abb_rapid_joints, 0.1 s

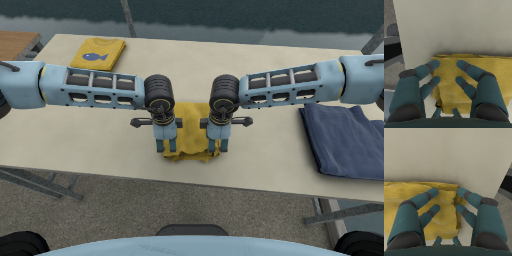R joints 95 29 -114 108 -93 68 77, 406 -75 49, 0 0 -100, -100 -3 0, 33, tips 19 -25 131, 19 24 131, -19 24 131, -19 -24 131. L joints 92 30 -110 109 -95 71 80, 405 75 50, 0 0 -100, 100 2 0, 29, tips 19 23 131, 19 -23 131, -19 -23 131, -19 23 131. Torso joints 687. Base. Head 0 57. Camera 124 0 574, 54 0 -84, 0 -100 0
T_ROB_R: MoveAbsJ [94.8,28.9,-114.0,108.4,-93.0,68.2,77.5], vmax, fine, tool0;
T_ROB_R: g_MoveTo 32.6;
T_ROB_R: Set_thumb [18.6,-24.6,130.9];
T_ROB_R: Set_index [18.6,24.2,131.0];
T_ROB_R: Set_middle [-18.6,24.1,130.9];
T_ROB_R: Set_ring [-18.6,-23.9,130.9];
T_ROB_L: MoveAbsJ [91.6,30.2,-110.3,108.8,-95.2,71.3,80.2], vmax, fine, tool0;
T_ROB_L: g_MoveTo 29.1;
T_ROB_L: Set_thumb [18.5,22.7,130.9];
T_ROB_L: Set_index [18.6,-22.5,131.0];
T_ROB_L: Set_middle [-18.6,-23.0,131.4];
T_ROB_L: Set_ring [-18.6,23.0,131.3];
Set_torso [687.3];
Set_base [0.0,0.0,0.0];
Set_head [0.0,57.2];

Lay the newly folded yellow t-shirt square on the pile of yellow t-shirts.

T_ROB_R: MoveAbsJ [94.2,28.6,-114.4,108.0,-93.5,67.7,77.5], vmax, fine, tool0;
T_ROB_R: g_MoveTo 32.8;
T_ROB_R: Set_thumb [18.6,-24.0,131.3];
T_ROB_R: Set_index [18.6,24.6,131.1];
T_ROB_R: Set_middle [-18.6,24.8,130.8];
T_ROB_R: Set_ring [-18.6,-24.6,130.7];
T_ROB_L: MoveAbsJ [91.0,29.8,-110.6,108.3,-95.8,70.8,80.3], vmax, fine, tool0;
T_ROB_L: g_MoveTo 29.5;
T_ROB_L: Set_thumb [18.5,22.8,131.7];
T_ROB_L: Set_index [18.6,-22.9,131.1];
T_ROB_L: Set_middle [-18.6,-23.4,131.5];
T_ROB_L: Set_ring [-18.6,23.1,131.6];
Set_base [0.2,0.0,0.0];
